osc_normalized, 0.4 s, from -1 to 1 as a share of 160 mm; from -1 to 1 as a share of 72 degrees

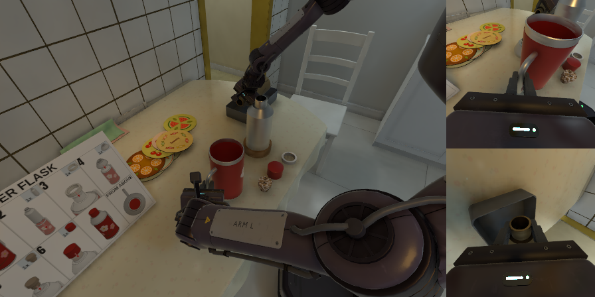R 547 -518 95, 32 -48 -82, 78 -35 52, 42. L 569 15 127, 13 -87 -48, -99 -14 0, 11. Base. Camera 415 413 689, 17 -70 -70, -98 -20 -4

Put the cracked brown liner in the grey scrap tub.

[0.001, -0.001, -0.206, 0.003, 0.001, 0.000, 0.41, 0.000, 0.000, 0.000, 0.000, 0.000, 0.000, 1.00, 0.000, 0.000, 0.000]
